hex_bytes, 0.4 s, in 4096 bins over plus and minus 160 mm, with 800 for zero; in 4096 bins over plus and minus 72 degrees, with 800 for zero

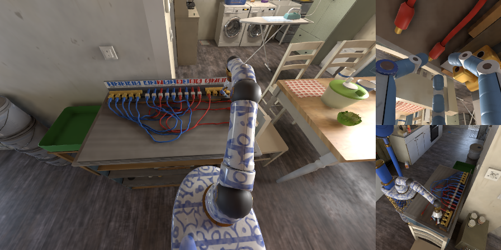R 296 575 688, 22 97 12, -20 -8 98, 35, tips 0 -26 147, 22 12 146, -22 13 146. Base. Head -4 53. Camera 650, 0 80 60, 100 0 0

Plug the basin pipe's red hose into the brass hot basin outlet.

8018298DF7ED8077AFC19800800800800800800800800800800800800800800
